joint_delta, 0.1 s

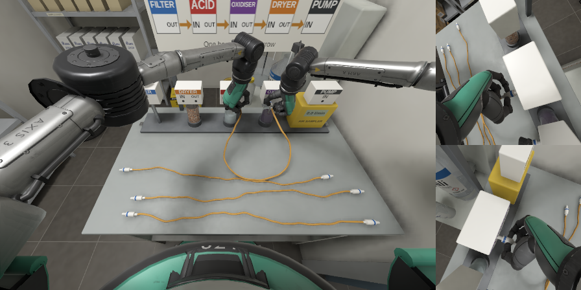R joints 101 47 -108 93 -102 70 -27, 581 -197 149, 36 52 -78, -2 -83 -56, 2, tips 18 34 106, 19 57 107, 7 45 63, -10 44 56, -22 42 51. L joints 94 -5 -96 48 -91 87 -25, 572 -90 155, 16 -53 -84, 15 -82 55, 0, tips 14 -38 106, 22 -61 108, 6 -45 62, -10 -43 56, -22 -42 51. Torso joints 288. Base. Head 0 49. Camera 111 0 535, 60 0 -80, 0 -100 0

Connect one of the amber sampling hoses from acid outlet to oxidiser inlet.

R500498500497501500498498t502515492i503486491m500499500r500500500l500500501 L499494500487500500493500t504486492i500516489m500501501r499500501l500500500 B500500500
